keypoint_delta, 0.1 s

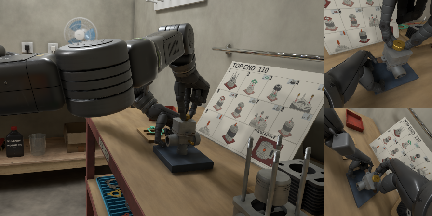R 74 193 782, 0 100 0, 52 -1 85, 17, tips 11 31 123, 25 63 125, 6 62 125, -10 42 56, -22 41 51. L 58 299 825, 20 81 -54, -94 0 -35, 40, tips 15 -9 116, 15 -84 117, 6 -44 74, -10 -40 67, -21 -39 59. Base. Camera 329, 1 22 97, 100 -6 0

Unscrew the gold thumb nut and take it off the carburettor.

R500499501509500511493501485t503513496i498493498m500493497r500501500l500500500 L499508500495501499503501502t495501500i499499500m500500500r500500500l500500500
